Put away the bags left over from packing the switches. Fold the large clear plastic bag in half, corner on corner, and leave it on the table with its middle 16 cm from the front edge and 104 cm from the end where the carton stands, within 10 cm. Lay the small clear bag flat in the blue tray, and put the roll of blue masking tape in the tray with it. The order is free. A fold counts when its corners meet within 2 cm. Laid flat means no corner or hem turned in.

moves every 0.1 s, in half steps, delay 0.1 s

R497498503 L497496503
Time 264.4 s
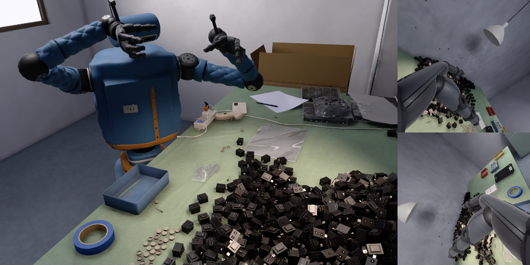C526 R456539514597502474475530408096t517487622i529606624m506607625r482607621e357559512 L518558532457514411410497543096t517513622i529394624m506393625r482393621e557611612

Lt500501499i500498499
Lt500508497i501491496m500495498r500498499
L498498500t500515492i502484491m500490494r499492495
Lt500519489i502479486m500482488r498485490
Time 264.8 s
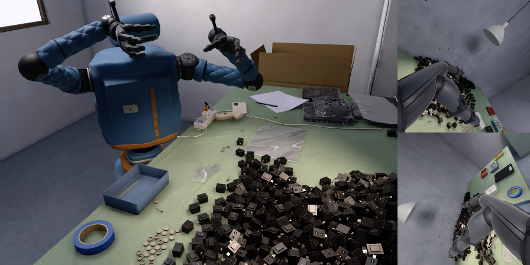C526 R456539514597502474475530408096t517487622i529606624m506607625r482607621e357559512 L518558533457514411410497543096t517521619i530387621m506388622r482390619e557611612

Lt500516488i502483487m500482486r498483488
Lr499489492
Lt500505495i501496494m500493494r499492494
Lr499494495
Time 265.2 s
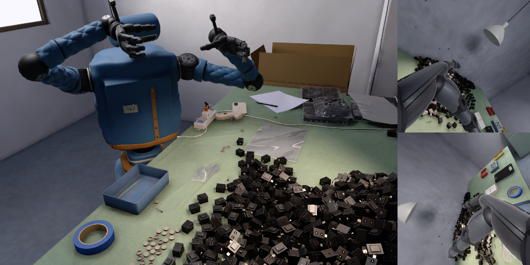C526 R456539514597502474475530408096t517487622i529606624m506607625r482607621e357559512 L518558532457514411410497543096t517536608i532371608m506371609r480374608e557611612

Lt500500499i500501500m500500501r500498498
L496502499501502496500t500494504i499508507m500507506r501506505
L493512496502504489500t500491509i499510509m500511509r501505505
L490524492502508481500t500493507i499505504m500506504r501505504
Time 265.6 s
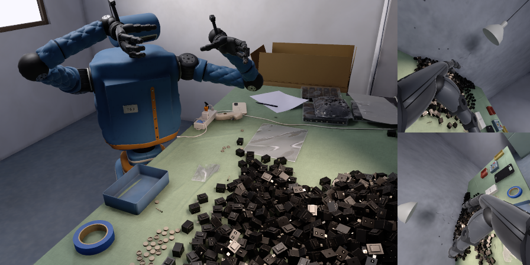C526 R456539514597502474475530408096t517487622i529606624m506607625r482607621e357559512 L517560532456516412410500545096t517532611i531377612m506375613r480375609e557612612

L489534486504510472500t500495504i500504503m500504503r501505504
L488542482505512468500t500496502i500503501m500501500
L485546481506514466500t500487506i500508504m500504501
L485546481506514466500t500498501i500501500m500501500
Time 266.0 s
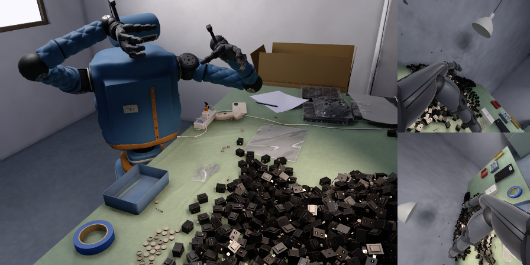C526 R456539514597502474475530408096t517487622i529606624m506607625r482607621e357559512 L515570528453530417417519553096t517524617i530383616m506380615r481380613e557616618

L485546481506514466500t500493503i500504502m500503501
L483546479506514466500t500483506i500510504m500506502
L483548479506512464500t500476508i499513505m500508503
L485548481504512464500t500510496i501494498m500496500
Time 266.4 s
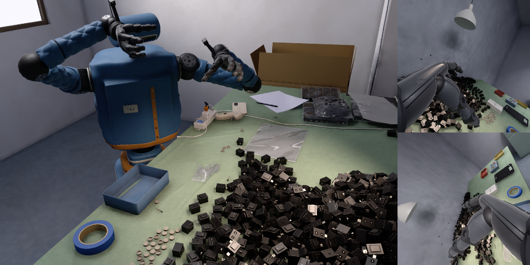C526 R456539514597502474475530408096t517487622i529606624m506607625r482607621e357559512 L512581523455546423431537562096t517507624i529393620m506386618r481380613e557618621

L486546483504514466500t500520492m500494499
L484546483506514466500
L482548484506514466500
L482548484506514466500i500499499
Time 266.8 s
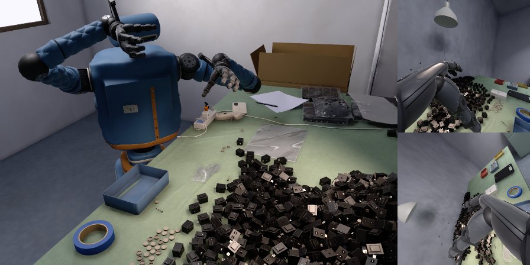C526 R456539514597502474475530408096t517487622i529606624m506607625r482607621e357559512 L509592520461558429447549569096t517525616i530382616m506380617r481380613e557619622

L484548485506514466500
L483548488506514466500
L483548490506514466500
L483548490504514464500
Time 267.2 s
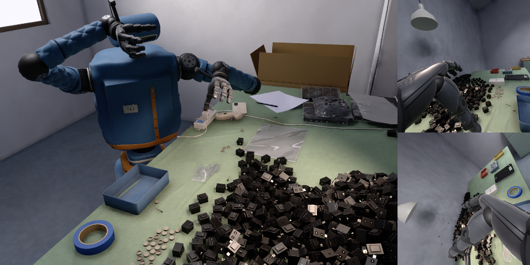C526 R456539514597502474475530408096t517487622i529606624m506607625r482607621e357559512 L506605516472572437473557577096t517526616i530381615m506380617r481380613e556620621

L483550490504512464500e497504488
L484552492506512466500
L484550494506514466500
R498498500 L482552494506514466500
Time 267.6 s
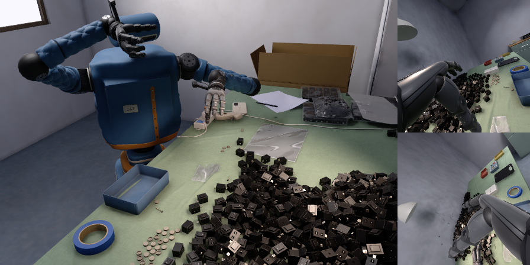C526 R456539514597502474475530408096t517487622i529606624m506607625r482607621e357559512 L503616514485579441493559581096t517526616i530381615m506380617r481380613e556620620

L482552492506514466500
L484552492506514466500
L486552493506514464500
L486558493510512473500
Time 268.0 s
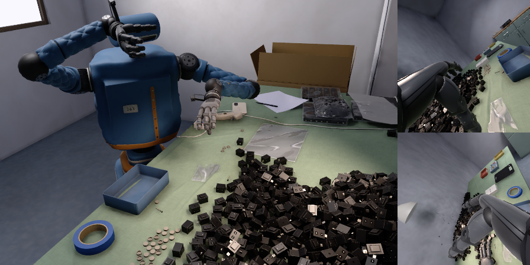C526 R456539514597502474475530408096t517487622i529606624m506607625r482607621e357559512 L500630512503584446521552583096t517526616i530381615m506380617r481380613e554623615

L487566491519508485500
L491568488528504495500
L493564487529500501500
L496548491524500505500
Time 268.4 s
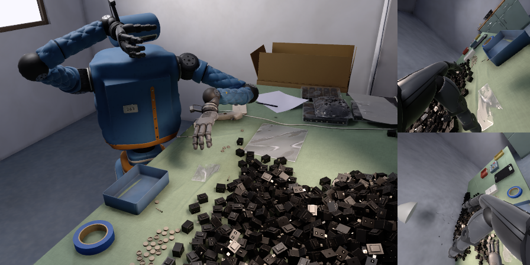C526 R456539514597502474475530408096t517487622i529606624m506607625r482607621e357559512 L499643510506591459527538589096t517526616i530381615m506380617r481380613e552626610

L497528495513500503500
L500512498506500501500
hold
hold
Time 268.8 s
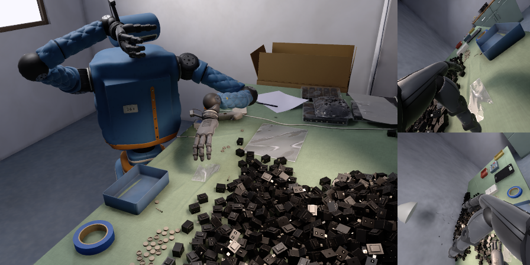C526 R456539514597502474475530408096t517487622i529606624m506607625r482607621e357559512 L498650509505595469527529592096t517526616i530381615m506380617r481380613e551627607

hold
hold
hold
L497494503
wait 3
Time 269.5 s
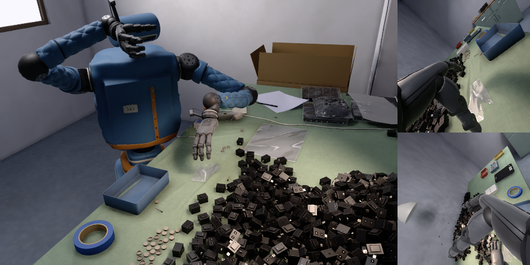C526 R456539514597502474475530408096t517487622i529606624m506607625r482607621e357559512 L498649510505595468527529592096t517526616i530381615m506380617r481380613e551627607

L499504496506500501500
L500510492513500503500
L499520488519500504500
L500526484526500504500
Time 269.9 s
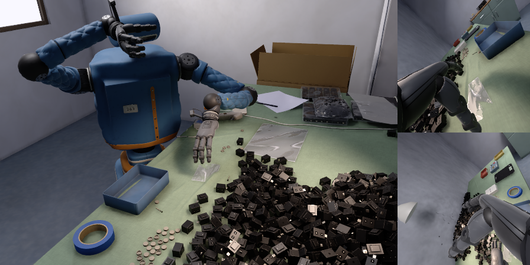C526 R456539514597502474475530408096t517487622i529606624m506607625r482607621e357559512 L498652508503597477526521594096t517526616i530381615m506380617r481380613e549627603

L500530482530500505500e486492452
L500530482528500506500
L499526488519500504500
L499522494511500502500
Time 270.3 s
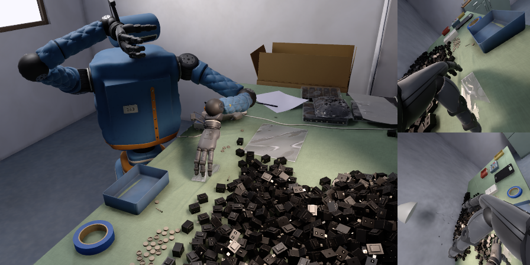C526 R456539513597502474475530408096t517487622i529606624m506607625r482607621e358559512 L498660505500600497526503597096t517526616i530381615m506380617r481380613e546626594

L498520499
L498520500
hold
L499500502
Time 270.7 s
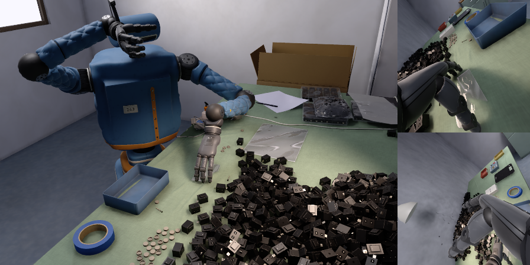C526 R456539514597502474475530408096t517487622i529606624m506607625r482607621e358559512 L498664504499600499526501597096t517526616i530381615m506380617r481380613e546628594

hold
L500498502500500500500
hold
hold
L498498500
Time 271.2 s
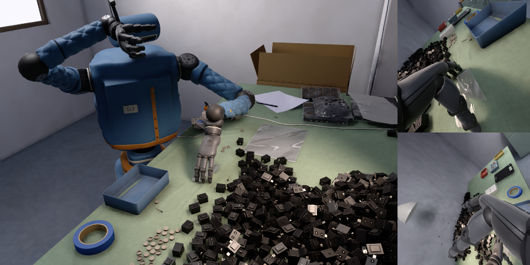C526 R456539514597502474475530408096t517487622i529606624m506607625r482607621e358559512 L498664504499600499526501597096t517526616i530381615m506380617r481380613e546628594

L498500500
L498502500
L499502502
L499504502
hold
L499502502
Lm500499500
hold
Li500499500
Lt500495502i500502501m500501500
Lt500491504i500505502m500503501
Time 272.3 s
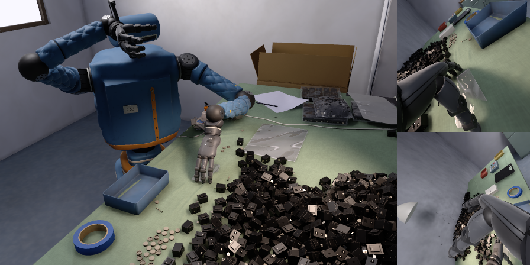C526 R456539514597502474475530408096t517487622i529606624m506607625r482607621e358559512 L498665504499600499526501597096t517527615i531381615m506380616r481380613e545628594

L499498502t500485506i500508503m500505502r500503502
Lt500473509i499513505m500509503
L498502500t500462509i499517505m500512503
Lt501468507i500513504r501505503
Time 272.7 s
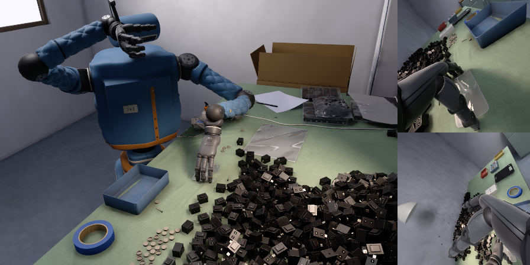C526 R456539514597502474475530408096t517487622i529606624m506607625r482607621e357559512 L498664505500600499526501597096t516515620i529395621m506389619r481383615e545628594

Lt501468505i500510503m500506502
Lt502471503i500510504m500508505r501509505
L498510500t502477503i500508504m500506505
L498510500t502492501i500499501m500500502r500503502
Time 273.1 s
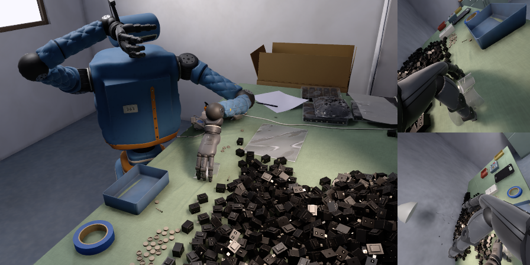C526 R456539514597502474475530408096t517487622i529606624m506607625r482607621e357559512 L498663505500600500526500597088t515504623i528403624m506396623r482390619e545627593

Lt502508499i501493500m500497501r500501500
L499512502t502512498i501489498m500495500
L499510504t502510498i500496499m500498500r500503501
Lt501506498m500498501
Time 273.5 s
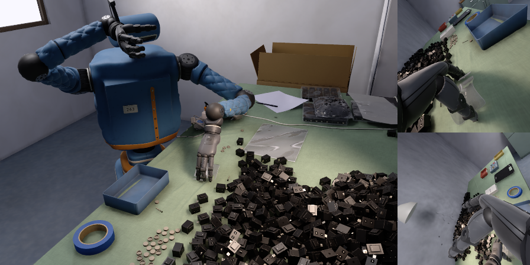C526 R456539513597502474475530408096t517487622i529606624m506607625r482607621e357560512 L498663504500600499526502597096t517510623i529395624m506396624r482392620e545627593

Lt500498501i500502501m500504501r500503501
Lt500485504i499510503m500511501r501507500
Lr501512500
Lt500489503i500505501
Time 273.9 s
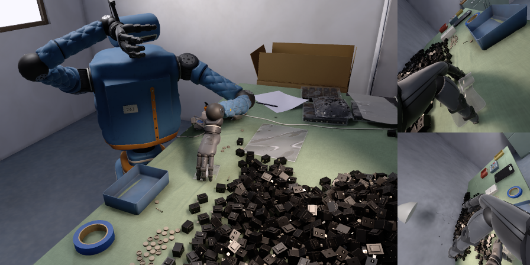C526 R456539514597502474475530408096t517487622i529606624m506607625r482607621e357559512 L498662504499600498526502597089t517507624i528401626m506402624r483402621e546628594

Lt500495501i500501500m500504500
Lt500498500i500499499m500501500
Lt500499500
Lm500502500r500501500
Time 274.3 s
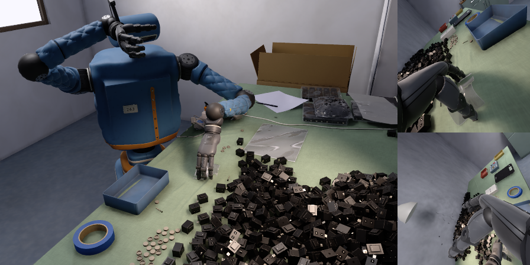C526 R456539514597502474475530408096t517487622i529606624m506607625r482607621e358559512 L498662504499600498526502597087t516506624i528402625m506403624r483407621e546628594

Lr500502500
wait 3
L499508504t500499500r500499500
Lt501500500i500499500m500499501r500495500
L499506504t501501500i500497500m500496501r499491500
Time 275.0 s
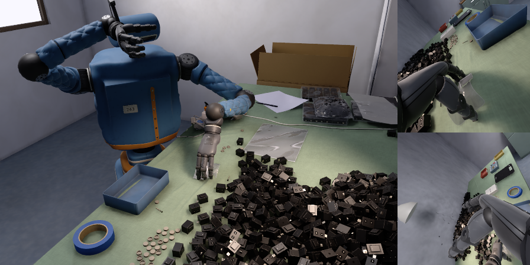C526 R456539514597502474475530408096t517487622i529606624m506607625r482607621e358559512 L498662504499600498526502597088t516507623i528401625m506403624r483408621e546628594

Lt500501500m500495501r499491500
Lt500502500m500494501
Lm500493500
Lm500492500
Lt501501500m500495500
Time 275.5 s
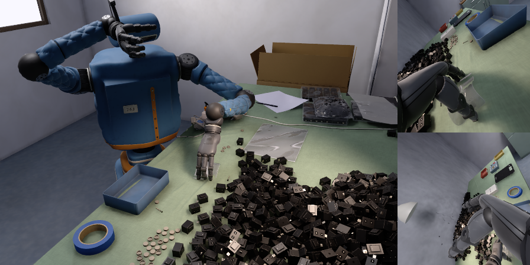C526 R456539514597502474475530408096t517487622i529606624m506607625r482607621e358559512 L498662504499600498526502597091t516507624i529398625m506402625r482398621e546628594

Lt500499500i500501500m500499500r500505500
Lt500491502i500504501m500503500r501508500
Lt500483503i500508502m500505500
Lt501478502i499510502m500507500
Lt501466501i499516502m500511500
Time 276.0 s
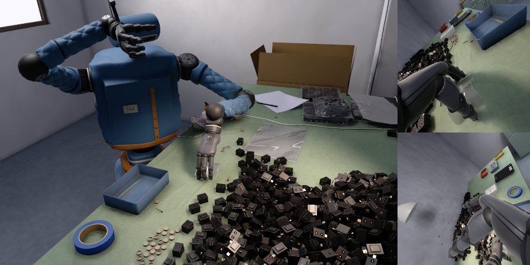C526 R456539514597502474475530408096t517487622i529606624m506607625r482607621e358559512 L498662504499600498526502597086t516505624i528402626m506402624r483405621e546628594

Lt502458497i499520502m500511500r500501500
Lt503460495i499517500m500509500r500502500
Lt503466493i499512498m500507499r500504500
Lt504470488i498521493m500517498r501507500
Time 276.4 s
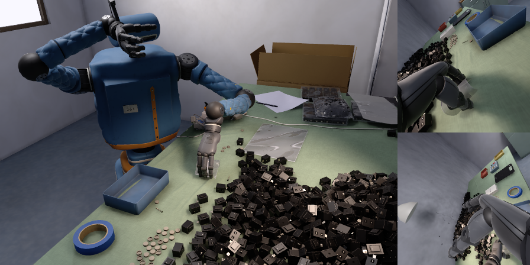C526 R456539514597502474475530408096t517487622i529606624m506607625r482607621e357559512 L498662504499600499526501597032t517467623i526421628m506417624r483407621e545627593

Lt502479489i498525492m500523497r501510500
Lt501492495i498520494m500517498
L501506506500500500500t499511505i500501500m500502501r501506500
Lt498528508i501493501m500492502r501508500
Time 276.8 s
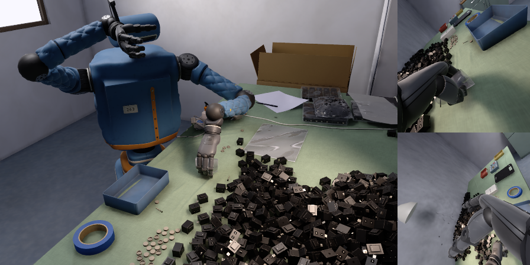C526 R456539513597502474475530408096t517487622i529606624m506607625r482607621e358559512 L498663504499600498526502597000t519449615i525436623m506437622r484417621e546628594

Lt498532508i501488502m500487502r501506500
Lt499520504i501491502m500492502r501507500
R498498500 L499508504501500498500t499521503i501488501m500489501r500499500
Lt498525502i501487500m500491500r499495500
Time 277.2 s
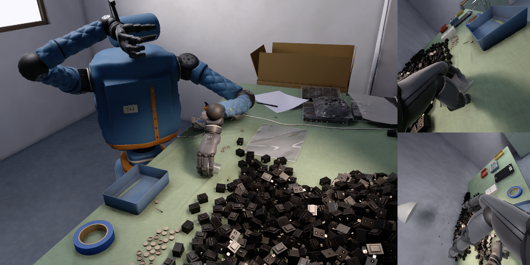C526 R456539514597502474475530408096t517487622i529606624m506607625r482607621e358559512 L498662504498600497526503597027t518470622i526427625m506426624r485425621e546628594

Lt498527501m500492500
Lt498526500i500498500m500498500
Lt499523499i500503500
Li500501500
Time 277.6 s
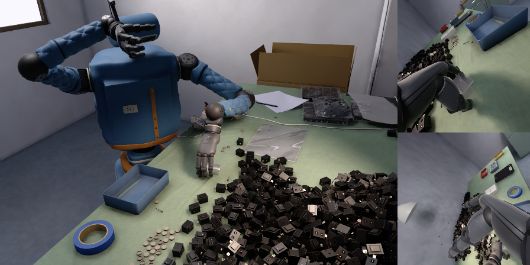C526 R456539514597502474475530408096t517487622i529606624m506607625r482607621e357559512 L498662504499600497526503597053t517486623i527416625m506418625r484420621e546628594

Lt500493501i500505500m500503500r500503500
Lt501473497i499512499m500507499
Lt503459491i498520497m500511498
Lt503461489i499517496m500510497r500502500
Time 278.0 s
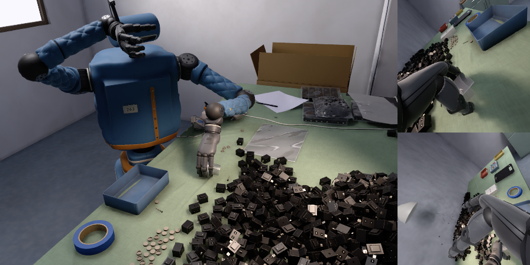C526 R456539514597501475475530408096t517487622i529606624m506607625r482607621e358559512 L498662505499600499526501597042t517483623i526426624m506423624r485422621e546627594

Lt502475492i499512497m500510498r501507500
Lt500498501i500506499m500508500r501512500
Lt499511506i500501501m500504501r501511500
Lt499513506r501508499
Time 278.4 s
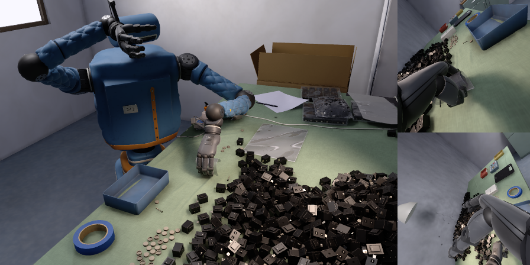C526 R456539513597502474475530408096t517487622i529606624m506607625r482607621e357559512 L498663504499600497526503597000t519451615i525437622m506434622r485429622e546628594

Lt499510504i500500501m500500501r500505499
Lt499507502i500499501
Lt499507502i500498501m500500501r500502500
Lt499507502
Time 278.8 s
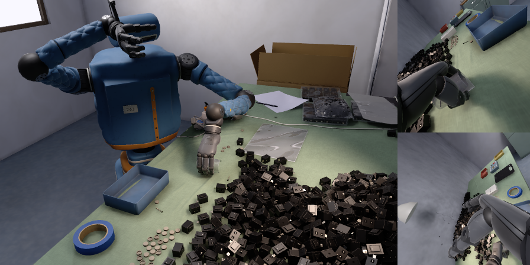C526 R456539514597502474475530408096t517487622i529606624m506607625r482607621e357559512 L498663504499600497526503597009t518462620i525436623m506436623r486437621e546628594

Lt499507502
Lr500501500
L501496504t499503502i500499501m500501501
L499478504m500501500
L496458501t500500501i500501500
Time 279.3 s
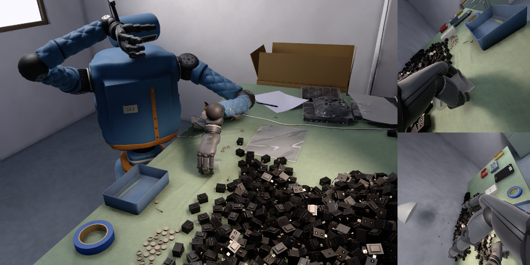C526 R456539513597502474475530408096t517487622i529606624m506607625r482607621e357559512 L498661504499600498526502597014t517466622i525435624m506436624r486439621e546627594

L492444500t500498500i500503500m500502500r500502500
L489448498
L491460498t500498499i500502500m500502500r500502500
L494476499i500502500m500502500r500502500
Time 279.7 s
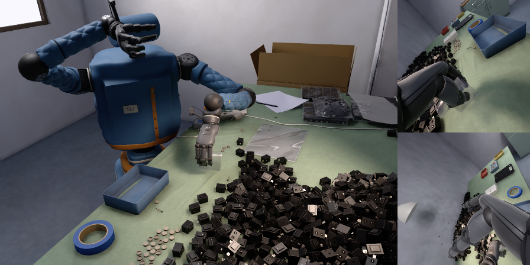C526 R456539514597502474475530408096t517487622i529606624m506607625r482607621e357559512 L497652504499600498526502597010t517464622i525438624m506438624r486441621e546624591

Lt500498500
Lt500499500
L500498500t499505502i500499501m500499501r500496500
hold
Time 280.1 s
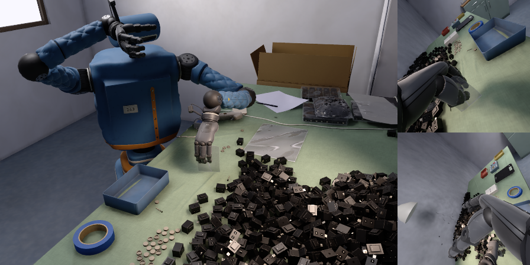C526 R456539514597502474475530408096t517487622i529606624m506607625r482607621e357559512 L497650504499600498526502597007t518462622i525439624m506440624r486442621e546623590

Lm500499500
hold
hold
hold
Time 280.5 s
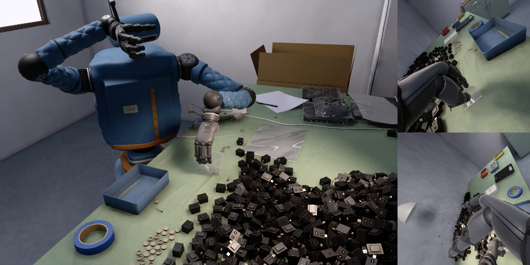C526 R456539514597502474475530408096t517487622i529606624m506607625r482607621e357559512 L497650503499600498526502597013t517467624i525438625m506439624r486438621e546623590

hold
hold
hold
hold
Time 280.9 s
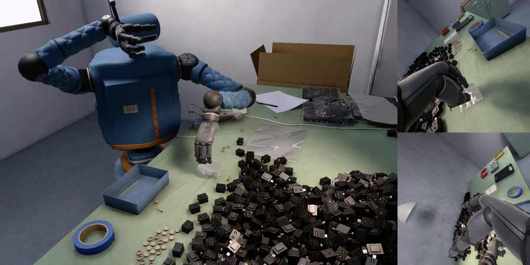C526 R456539514597502474475530408096t517487622i529606624m506607625r482607621e357559512 L497650503499600498526502597013t517467624i525438625m506438624r486438621e546623590

hold
hold
hold
hold
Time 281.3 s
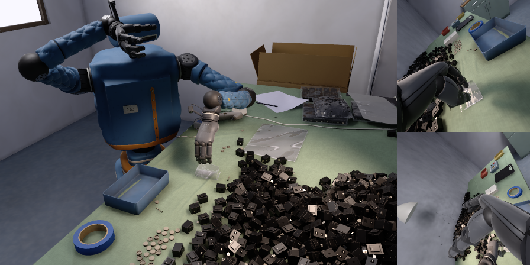C526 R456539514597502474475530408096t517487622i529606624m506607625r482607621e357559512 L497650503499600498526502597013t517467624i525438625m506438624r486438621e546623590

hold
hold
hold
hold
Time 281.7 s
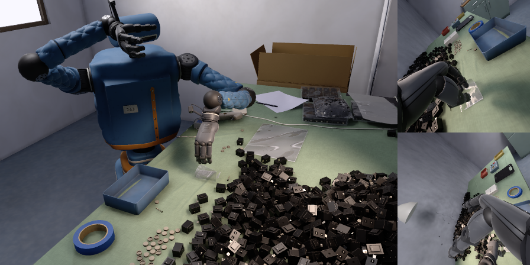C526 R456539514597502474475530408096t517487622i529606624m506607625r482607621e357559512 L497650503499600498526502597013t517467624i525438625m506438624r486438621e546623590

hold
hold
hold
Lt500503500i500498500m500498500r500498500
Lt500508500i501493500m500492500r499493500
